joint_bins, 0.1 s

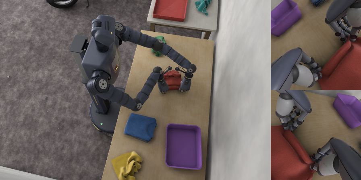R joints 43 0 -72 84 12 -107 117, 482 49 801, 0 17 -98, 65 -75 -14, 0, tips 15 36 126, 22 52 126, 1 50 126, -12 47 122, -28 49 109. L joints 65 10 -74 35 97 -73 -74, 611 84 799, -10 15 -98, 4 99 14, 0, tips 16 -37 124, 22 -52 126, 7 -50 126, -13 -46 122, -28 -49 109. Torso joints 716. Base. Camera 453 -776 2382, -12 44 -89, 98 21 -2

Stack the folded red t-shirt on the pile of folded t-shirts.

128 128 128 128 128 128 128 0 128 128 128 128 128 128 128 128 128 128 128 128 128 128 128 128 128 128 128 128 128 128 0 128 128 128 128 128 128 128 128 128 128 128 128 128 128 128 128 128 128 128
